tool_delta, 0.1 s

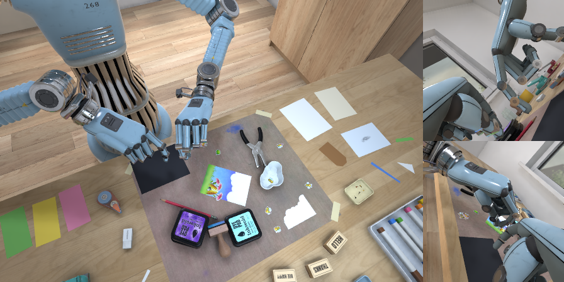R -160 589 319, -5 100 0, 95 5 -30, 73, tips 16 23 126, 16 155 127, 7 69 81, -9 63 72, -21 61 63. L -41 577 304, 6 75 -66, 30 62 73, 0, tips 18 -83 125, 18 -94 127, 6 -73 79, -10 -65 57, -22 -62 51. Camera 641, 3 86 51, 100 -4 0

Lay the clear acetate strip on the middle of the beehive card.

R542518500491500509499t500499500i500500500m500500500r500500501l501500500 L471496513483493502500t500491496i502510497m500501496r500500500l501500500
